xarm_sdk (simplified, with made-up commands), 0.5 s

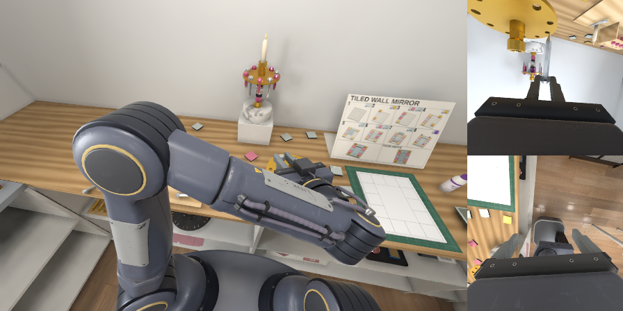R 117 -485 1192, 0 0 -100, -98 -21 0, 110. L 351 -77 1162, 89 32 -32, -34 94 0, 19. Base. Head 8 49. Camera 48 9 1504, 65 9 -75, 14 -99 0
right.set_servo_cartesian([117.0, -484.5, 1192.1, 179.9, 0.0, -77.8])
right.set_gripper_position(850)
left.set_servo_cartesian([351.2, -77.0, 1162.2, -179.9, 71.1, -160.0])
left.set_gripper_position(150)
base.move(0.0, 0.0, 0.0)
head.move(8.1, 49.0)

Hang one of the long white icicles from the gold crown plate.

right.set_servo_cartesian([116.8, -484.8, 1192.0, 179.9, -0.1, -77.8])
left.set_servo_cartesian([351.5, -76.5, 1152.8, -178.4, 71.9, -158.5])
left.set_gripper_position(112)
base.move(0.1, 0.0, 0.0)
